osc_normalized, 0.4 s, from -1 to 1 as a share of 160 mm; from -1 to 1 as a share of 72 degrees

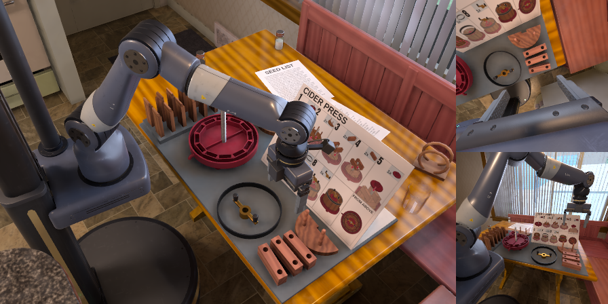R 399 -430 1049, 0 0 -100, 2 -100 0, 101. Base. Camera -15 -916 1862, 32 60 -73, 88 -48 0

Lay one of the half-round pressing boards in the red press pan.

[0.569, -0.032, -0.028, 0.000, 0.000, 0.000, -0.84, 0.000, 0.000, 0.000]
